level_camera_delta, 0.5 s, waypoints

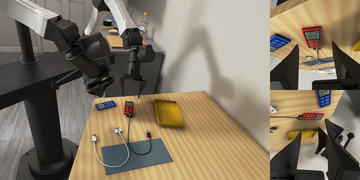R -83 388 573, 53 75 41, -27 -31 91, 52. L 47 480 689, 1 84 -54, 100 -3 -2, 65. Camera 526, 7 54 84, 99 -13 0

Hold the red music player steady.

R563591499472455484497 L500500500500500500500
